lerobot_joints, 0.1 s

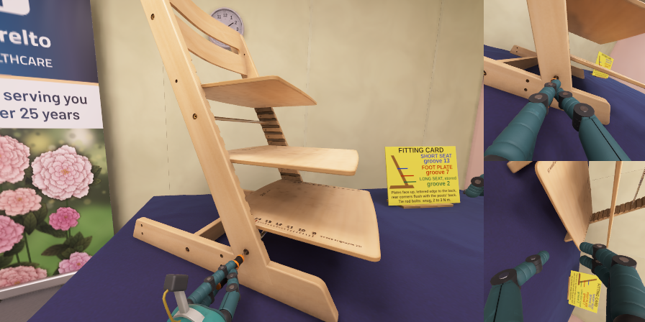R joints 33 104 -52 120 -1 -12 96, 492 -389 239, 83 25 -49, 47 15 87, 46, tips 0 -32 145, 12 31 147, -12 31 146. L joints 20 19 -43 93 108 21 21, 523 12 101, 90 -44 -1, -42 -86 28, 0, tips 0 -10 148, 12 -14 157, -12 -36 158. Torso joints 484. Base. Head 0 9. Camera 200 0 361, 99 0 -15, 0 -100 0
{"right_j1.pos": 32.6, "right_j2.pos": 103.7, "right_j3.pos": -51.5, "right_j4.pos": 120.2, "right_j5.pos": -0.8, "right_j6.pos": -12.2, "right_j7.pos": 96.1, "right_grip.pos": 36, "right_thumb_x.pos": 0.0, "right_thumb_y.pos": -32.1, "right_thumb_z.pos": 145.2, "right_index_x.pos": 11.5, "right_index_y.pos": 31.0, "right_index_z.pos": 146.6, "right_middle_x.pos": -11.5, "right_middle_y.pos": 31.1, "right_middle_z.pos": 146.4, "left_j1.pos": 19.8, "left_j2.pos": 19.5, "left_j3.pos": -42.6, "left_j4.pos": 92.9, "left_j5.pos": 108.2, "left_j6.pos": 20.6, "left_j7.pos": 20.5, "left_grip.pos": 0, "left_thumb_x.pos": 0.0, "left_thumb_y.pos": -9.5, "left_thumb_z.pos": 147.8, "left_index_x.pos": 11.5, "left_index_y.pos": -13.9, "left_index_z.pos": 156.6, "left_middle_x.pos": -11.5, "left_middle_y.pos": -36.2, "left_middle_z.pos": 157.5, "t1.pos": 484.1, "forward.pos": 0.0, "left.pos": 0.0, "turn_left.pos": 0.0, "pan.pos": -0.1, "tilt.pos": 8.6}

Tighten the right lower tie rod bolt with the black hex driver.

{"right_j1.pos": 32.9, "right_j2.pos": 103.5, "right_j3.pos": -51.8, "right_j4.pos": 120.0, "right_j5.pos": -0.5, "right_j6.pos": -12.0, "right_j7.pos": 95.7, "right_grip.pos": 37, "right_thumb_x.pos": 0.0, "right_thumb_y.pos": -32.2, "right_thumb_z.pos": 145.2, "right_index_x.pos": 11.5, "right_index_y.pos": 30.9, "right_index_z.pos": 146.7, "right_middle_x.pos": -11.5, "right_middle_y.pos": 31.3, "right_middle_z.pos": 146.7, "left_j1.pos": 20.8, "left_j2.pos": 19.8, "left_j3.pos": -43.3, "left_j4.pos": 92.3, "left_j5.pos": 109.6, "left_j6.pos": 20.9, "left_j7.pos": 18.4, "left_grip.pos": 0, "left_thumb_x.pos": 0.0, "left_thumb_y.pos": -46.6, "left_thumb_z.pos": 114.1, "left_index_x.pos": 11.5, "left_index_y.pos": -4.3, "left_index_z.pos": 154.4, "left_middle_x.pos": -11.5, "left_middle_y.pos": 29.7, "left_middle_z.pos": 136.4, "t1.pos": 484.2, "forward.pos": 0.0, "left.pos": -0.1, "turn_left.pos": 0.0, "pan.pos": -0.1, "tilt.pos": 8.6}
